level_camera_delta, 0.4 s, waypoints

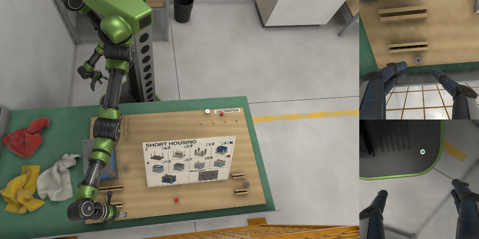R -545 1646 1043, 0 100 0, -76 0 -65, 126, tips 0 -75 146, 12 74 147, -12 74 147. L -223 1133 36, 0 100 0, 100 0 -7, 50, tips 0 35 145, 12 -33 146, -12 -33 147. Base. Camera 2075, 6 91 41, 100 -7 0

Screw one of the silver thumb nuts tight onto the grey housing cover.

R500501500t500500500i500500500m500500500 L500528499500500500501t500500500i500500500m500500500 B500500500
